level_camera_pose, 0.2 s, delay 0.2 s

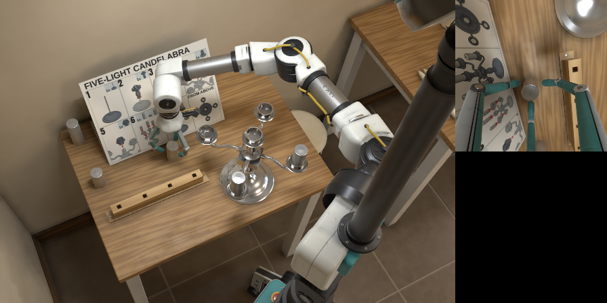R -118 1485 871, 0 100 0, -25 0 -97, 56, tips 0 -34 199, 30 17 199, -29 17 199. Base. Camera 1552, 3 86 50, 100 -4 0
R471871468500600500475500403056t500500500i500500500m500500500 B500500500

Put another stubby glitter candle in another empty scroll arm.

R471872468500600500475500403044t500507500i493496500m507496500
